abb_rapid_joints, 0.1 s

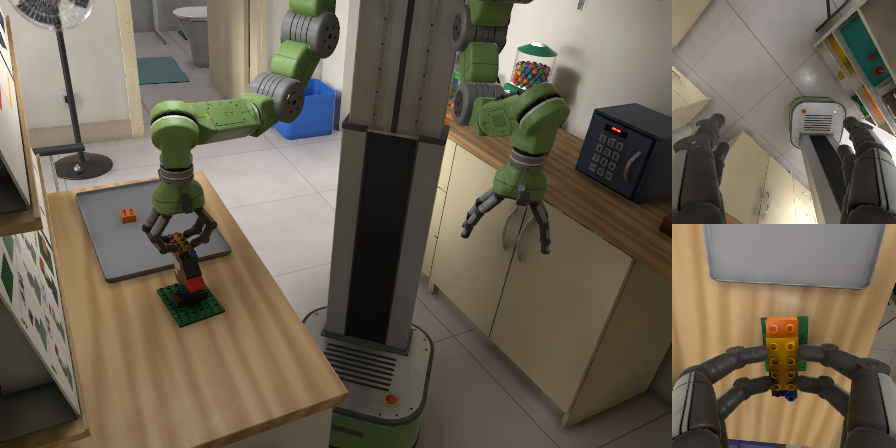R joints 16 0 34 68 135 125 -19, 494 -320 121, 2 -2 -100, -76 65 -2, 26, tips 18 -22 129, 18 20 129, -18 20 129, -18 -22 130. L joints 19 -38 61 92 65 -154 136, 351 293 205, 0 0 -100, 0 -100 0, 126, tips 18 74 147, 18 -74 147, -18 -74 147, -18 74 147. Torso joints 846. Base. Camera 1341 170 781, -83 -18 -53, -25 96 7
T_ROB_R: MoveAbsJ [16.2,-0.2,34.1,67.8,135.3,125.3,-19.4], vmax, fine, tool0;
T_ROB_R: g_MoveTo 26.0;
T_ROB_R: Set_thumb [18.1,-22.0,129.5];
T_ROB_R: Set_index [18.4,20.0,129.0];
T_ROB_R: Set_middle [-18.4,20.2,129.0];
T_ROB_R: Set_ring [-18.4,-21.7,129.6];
T_ROB_L: MoveAbsJ [19.1,-37.7,61.1,91.7,65.4,-154.2,136.3], vmax, fine, tool0;
T_ROB_L: g_MoveTo 126.1;
T_ROB_L: Set_thumb [18.4,74.0,146.6];
T_ROB_L: Set_index [18.4,-74.1,146.5];
T_ROB_L: Set_middle [-18.4,-74.1,146.5];
T_ROB_L: Set_ring [-18.4,74.1,146.5];
Set_torso [845.7];
Set_base [0.0,0.0,0.0];

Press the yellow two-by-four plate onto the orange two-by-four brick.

T_ROB_R: MoveAbsJ [15.8,0.6,31.8,66.7,137.3,122.8,-17.5], vmax, fine, tool0;
T_ROB_R: g_MoveTo 10.5;
T_ROB_R: Set_thumb [18.8,-8.2,122.6];
T_ROB_R: Set_index [18.4,-2.0,116.7];
T_ROB_R: Set_middle [-18.4,-2.6,115.9];
T_ROB_R: Set_ring [-18.4,2.9,115.8];
T_ROB_L: MoveAbsJ [18.9,-37.4,61.6,91.0,65.6,-154.5,136.7], vmax, fine, tool0;
Set_torso [844.4];
